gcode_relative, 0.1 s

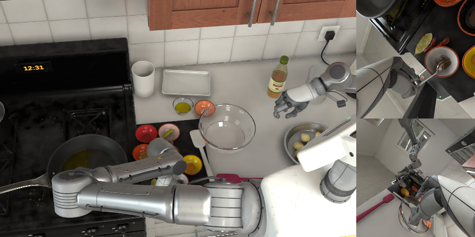R 519 -92 245, -1 33 -94, -13 94 33, 13, tips 16 30 122, 17 72 124, 7 47 80, -11 44 71. L 333 284 69, -33 -67 -66, 12 -72 68, 0, tips 17 -42 134, 26 -57 135, 7 -56 134, -11 -47 60. Camera -351 432 1433, 60 -11 -79, -14 -99 3

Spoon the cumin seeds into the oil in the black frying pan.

T1 G91 G1 X0.0 Y0.1 Z0.0 A0.0 B0.0 C0.0 S13.4
T2 G91 G1 X-0.6 Y-0.7 Z-1.9 A-4.1 B-1.0 C1.3 S0.0
T2 M100 (index) -0.3 0.2 -1.0
